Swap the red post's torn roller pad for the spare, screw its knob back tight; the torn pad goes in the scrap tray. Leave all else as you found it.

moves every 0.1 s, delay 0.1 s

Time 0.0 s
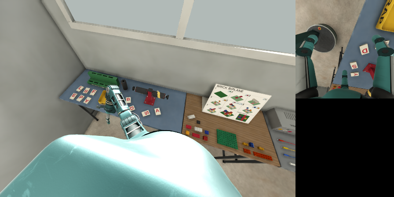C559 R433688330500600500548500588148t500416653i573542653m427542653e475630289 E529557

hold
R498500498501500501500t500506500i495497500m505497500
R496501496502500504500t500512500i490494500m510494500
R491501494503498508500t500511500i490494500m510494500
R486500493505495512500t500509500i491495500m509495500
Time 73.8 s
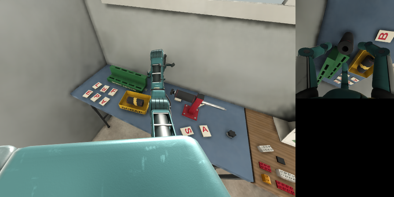C553 R514626394495599515456511411078t500453653i541524652m459524653e510599310 E586552

hold
hold
hold
R499505501t500501500i499500500m501499500
R497512501t500503500i498499500m502499500
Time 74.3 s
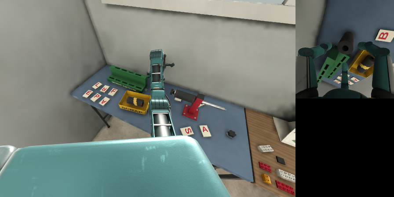C553 R514626394495599515456511411078t500453653i541524652m459524653e510599310 E586552

R496520501t500504499i495497499m505497499
R497525501t500514498i483490497m517490496
R499530501t500503500i497498500m504498499
R500532500t500498501i503502501m497502501
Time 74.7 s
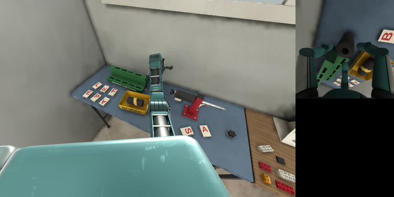C553 R513633394495599514457511411066t500458652i536521651m465520652e509602309 E586552

R500528499t500493501i508505502
R500518500i505503501
R500509500
hold
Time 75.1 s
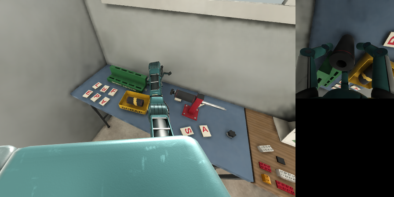C553 R513644394495599514456511411071t500456653i538522653m463522653e509606306 E586552

hold
Rt500503500i497498500m503498500
Rt500509500i492496500m508496500
Rt500512500i489494500m511494500
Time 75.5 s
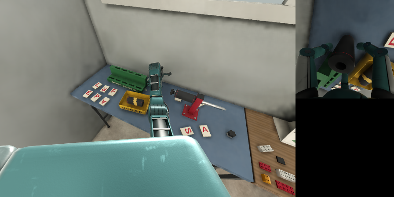C553 R513645394495599515456511411070t500457653i538522653m463521653e509606306 E586552

Rt500512500i489494500m510494500
Rt500507498i490494497m510494497
Rt500519492i476486488m523487488
Rt500530485i462478476m536479476
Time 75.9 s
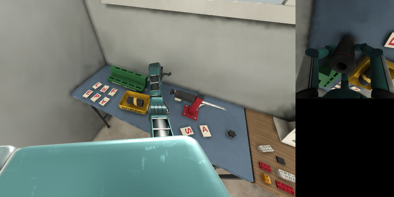C553 R513645394495599515456511411052t500465653i531518653m471516653e509606306 E586552

Rt500533484i461477474m537478475
Rt500532485m536479477
Ri462478475
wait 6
R501499499
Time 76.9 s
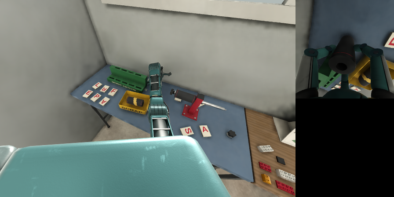C553 R513645394495599515456511411049t500466652i529517652m473516651e509606306 E586552

hold
R501499500
R500499500
hold
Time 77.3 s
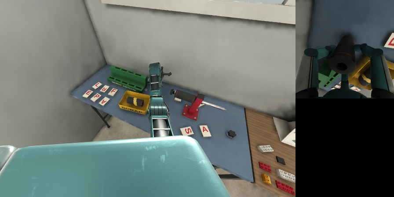C553 R513645394495599515456511411049t500466652i529517652m473516651e509606306 E586552

R500498499
R500494500i462477475
R500488500i462477475
R500479499500501503500i462477475
R499472497500502506500i462477475
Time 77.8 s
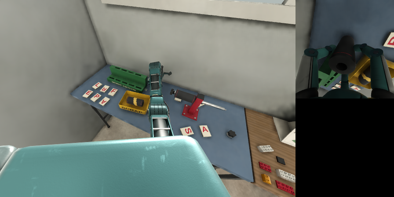C553 R513643394495599515456511411049t500466652i529517652m473516651e509606307 E586552

R498467492500504513500i462477475
R497465486499506520500i462476475
R496465480499507524500i462476475
R494466477499508526500i462476475
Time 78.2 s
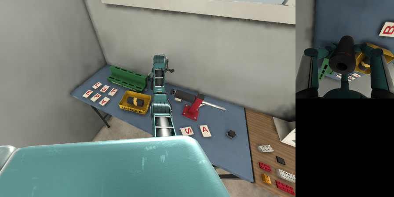C553 R511628390475595515449500414049t500466652i529517652m473516651e515604307 E586552

R492469475498508527500i462476475
R492471474498508527500i463476475
R492473474498508527500i463476475
R493475475498508527500i463476475
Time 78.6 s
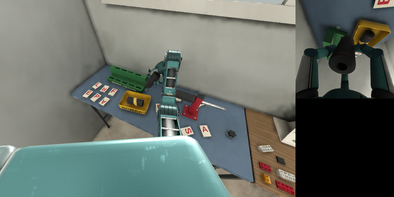C553 R508617382447583518444482420049t500466652i529517652m473516651e521606305 E586552

R493476475498508527500i463476475
R492478476499508528500i463476475m535479478
R492480477499508527500i463476475
R493482479499507526500i463476475
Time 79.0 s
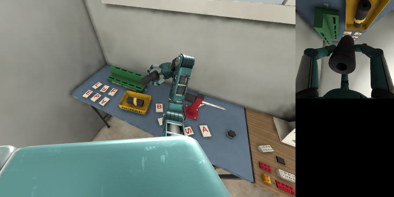C553 R504606372423558525446459427049t500466652i529517652m473516651e528613300 E586552

R495484483499506523500i463476475
R496487487499505519500i463476475
R497491491499503513500i463476475
R498494494499502508500i463475475
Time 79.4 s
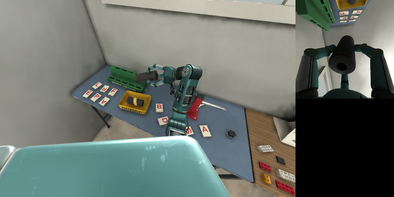C553 R501598365411531533455442432049t500466652i529517652m473516651e531621293 E586552

R499497497i463475475
Ri463475475
Ri463475475
Ri463475475
Ri463475475
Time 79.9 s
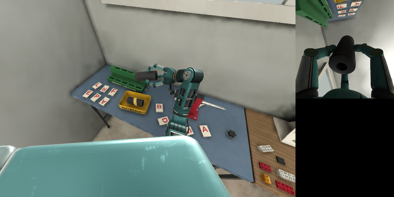C553 R500597364410525534458439433049t500466652i529517652m473516651e531622292 E586552

Ri463475475
Ri463475475 B500500497
Ri463475475 B500500487
Ri463475475 B500500471
Ri463475475 B500500455
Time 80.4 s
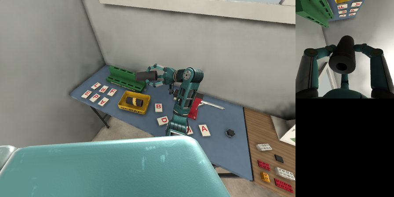C553 R500597364410525534458439433049t500466652i529517652m473516651e531622292 E586552

R502499499i463475475 B500500442
Ri463475475 B500500433
Ri463475475 B500500427
Ri463474475 B500500424
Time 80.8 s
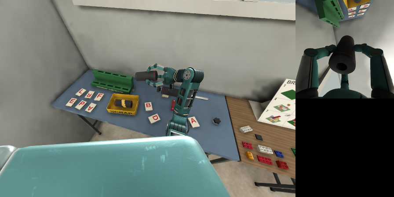C553 R501597364410525534458439433049t500466652i529517652m473516651e530622293 E586552

Ri463474475 B500500425
Ri463474475 B500500429
Ri463474475 B500500435
Ri463474475 B500500445
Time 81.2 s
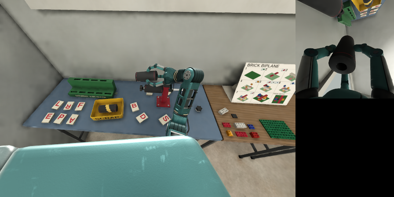C553 R501597364410525534458439433049t500466652i529517652m473516651e530622293 E586552

Ri463474475 B500500459
Ri463474475m535479479 B500500474
Ri463474475m535479479 B501500489
R498500500i463474475m535479479 B506500498
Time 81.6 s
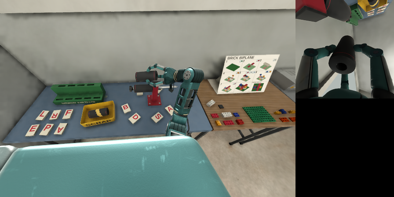C553 R501597364410525534458439433049t500466652i529517652m473516651e532622292 E586552

Ri463474475m534479479 B516500502
Ri463474475 B528500501
Ri463474475 B540500500
Rt500532484i463474474 B549500499
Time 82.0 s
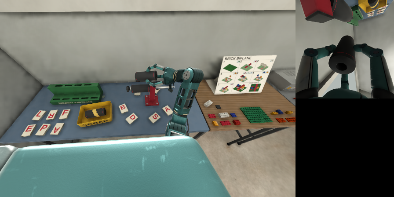C553 R501597364410525534457439433049t500466652i529517652m473516651e531622292 E586552

Ri463474474 B557500500
Ri463474474 B563500500
Ri463474474 B567500500
Ri463474474 B569500500
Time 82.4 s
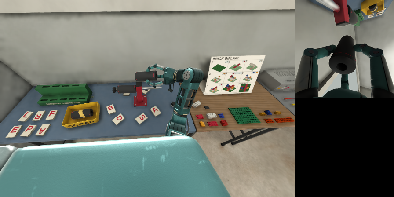C553 R501597364410525534457439433049t500466651i529517652m473516651e528622292 E586552

Ri463474474 B570500501
Ri463474474 B567500501
Ri463474474 B562500501
Ri463474474m534480479 B556500501
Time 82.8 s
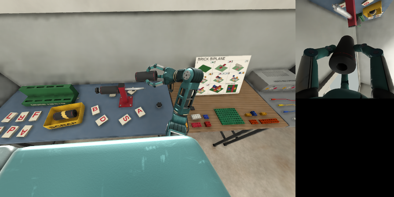C553 R500597364409525534458438433049t500466651i529517652m473516651e527622292 E586552

Ri463474474 B548500501
Ri463474474 B538500500
Ri463474474 B527500500
Ri463474474 B515500500
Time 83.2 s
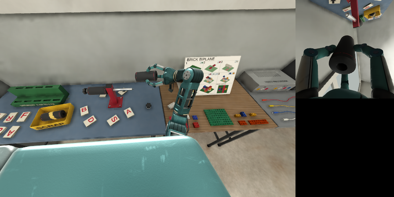C553 R500597364409525534458438433049t500466651i529517652m473516651e530622292 E586552

Ri463473474m534480480 B508500503
Ri463473474 B513500511
Ri463473474 B527501524
Ri463473474 B543501537
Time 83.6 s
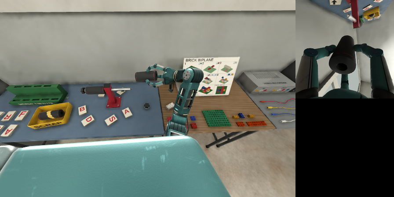C553 R501597364410526534457439433049t500466651i529517652m473516651e533622292 E586552

R507500501i463473474 B554502544
R505500501i463473474 B560503549
Ri463473474 B560503551
Ri463473474m534480480 B556502545
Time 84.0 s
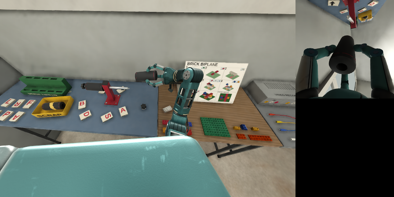C553 R500597364409525534458439433049t500466651i529517652m473516651e531622292 E586552

Ri463473474 B546502537
Ri463473473 B533501528
Ri463473473 B518501515
R497499499i463473473
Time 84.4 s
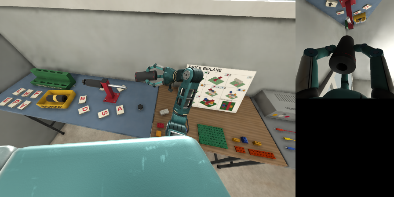C553 R500597364409525534458438433049t500466651i529517652m473516651e530622292 E586552

Ri463473473
Ri463473473
Ri463473473
Ri463473473
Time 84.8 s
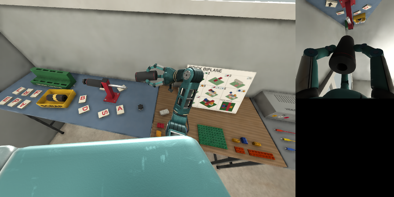C553 R501597364410525534458439433049t500466651i529517652m473516651e532622292 E586552

Ri463473473m533480480
Ri463473473
Ri463473473
Ri463473473
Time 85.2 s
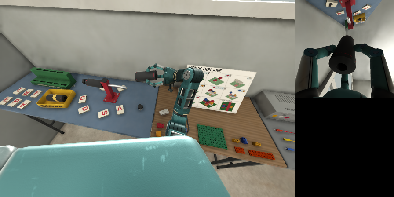C553 R500597364410525534458439433049t500466651i529517652m473516651e531622292 E586552

Ri463473473
R500501500i463473473
R498505500500500501500i463473473
R495512500499500504500i463473473
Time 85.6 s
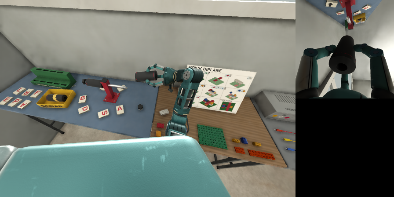C553 R500598364409525535458438433049t500466651i529517652m473516651e531623292 E586552

R491523501497500508500i463473473
R488534502496500512500i463473473
R484546503496499514500i463473473m533480481
R481551503496499514500i463473473
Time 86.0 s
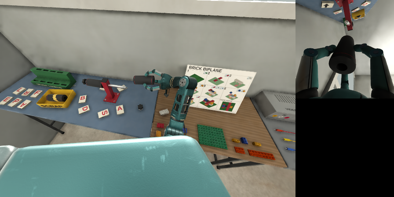C553 R496608364407515533466431436049t500466651i529517652m473516651e529628287 E586552

R482549502496500511500i463473473
R485541502497500507500i463473473
R488529502499500504500i463473473
R489517502i463473473
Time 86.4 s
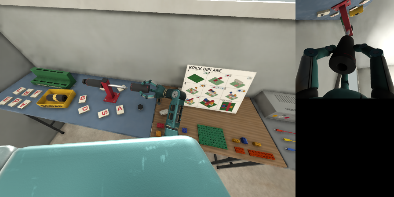C553 R489627366405503532477424439049t500466651i529517652m473516651e524636278 E586552

R486508502500500501500i463473473
R483502503i463473473
R482499503i463473473
R483499503i463473473
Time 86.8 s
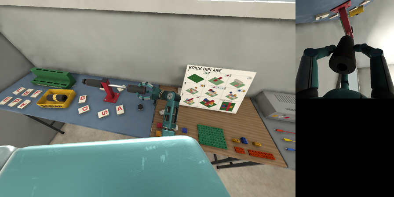C553 R482630367405501532478424439049t500466651i529517652m473516651e520638277 E586552

R483499503i463473473
R481499504i463472473
R473499505i463472473
R466499507i463472473
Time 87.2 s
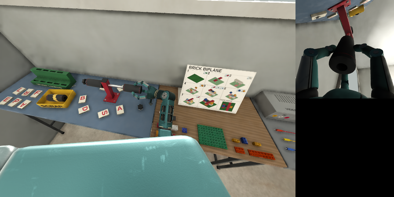C553 R475630368405501532478424439049t500466651i529517652m473516651e517638278 E586552

R463500507i463472473
R463500507i463472473m533480481
R463499507i463472473
R466499506i463472473
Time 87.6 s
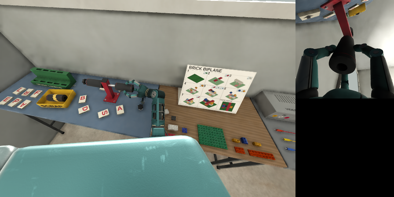C553 R458630372405501532478424439049t500466651i529517652m473516651e510636280 E586552

R473499505i463472472
R481500503i463472472
R488500502t501531485i463472472
R492499501i463472472m533480481
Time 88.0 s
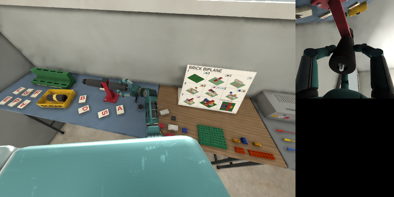C553 R450630373405501532478424439049t500466651i529517652m473516651e506635281 E586552

R495499501i463472472
R498500500t501532485i463472473m533480481
Ri463472473m533481481
Ri463472473
Ri463472472
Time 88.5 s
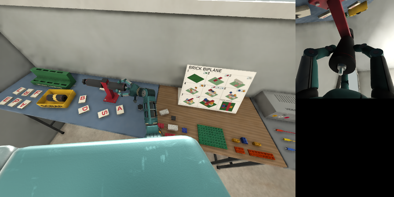C553 R448630374405501532478424439049t500466651i529517651m473516651e505635282 E586552

Rt500530486i463474474m531481483
Rt500515495i481486491m516490494
Rt500499500i500500501m501500500
Ri501500500m499500500
Rt500499500i501501500m499501500
Rt500499500i501501500m499501500
Rt500498500i502501500m498501500
Rt500490500i508505500m490506500
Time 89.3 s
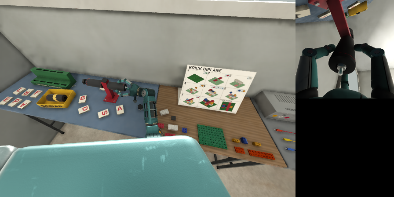C553 R448630374405501532478424439055t500463652i532518652m471517652e505635282 E586552

Rt500489500i508505500
Rt500493500m492505500
Rt500498501
hold
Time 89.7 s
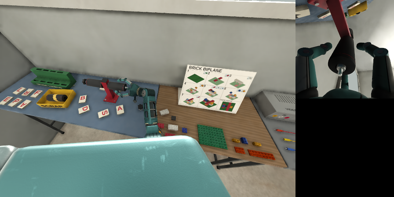C553 R448630374405501532478424439075t500453652i540523652m461523652e505635282 E586552

hold
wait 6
R503500499
R508500498
R518500496
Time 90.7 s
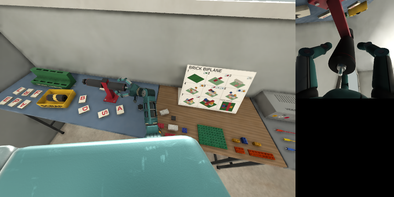C553 R448630374405502532478424439076t500453653i540523652m461523652e505635282 E586552

R529500494t500501500
R533500493500500499500t500505500i496498501m504498501
R530500494
R525500494500498496500t500505500i496498500
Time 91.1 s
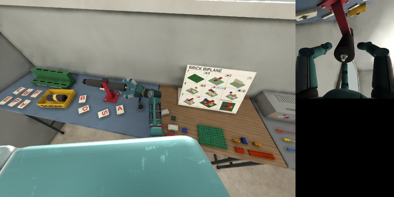C553 R460630371405502532477424439072t500456653i539522653m462522652e511637280 E586552

R522503493501495491500t500501500i499499500m501499500
R520504491502492484500t500510498i487493497m513493497
R519506489502491479500t500503500i497498500m502499500
R516506488503490476500t500510498i489493497m511493497
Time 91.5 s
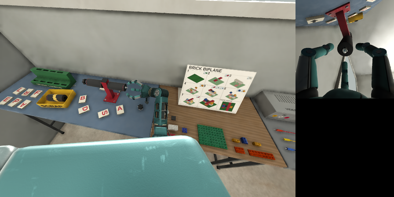C553 R468631368405514526472428437063t500460652i535520652m466520652e514636281 E586552

R513507488503489474500t500497501i504502501m496502501
R510507489503489473500
R508506490502489473500
R507506491502489474500
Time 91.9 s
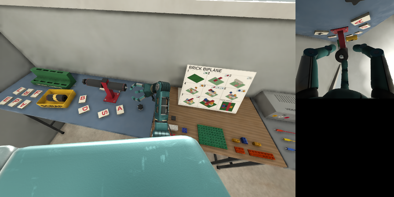C553 R474635363413546514458443429055t500463652i531518652m469518652e514632286 E586552

R506505491503489474500
R505506491503488473500
R504505492503488473500
R503506492502489474500
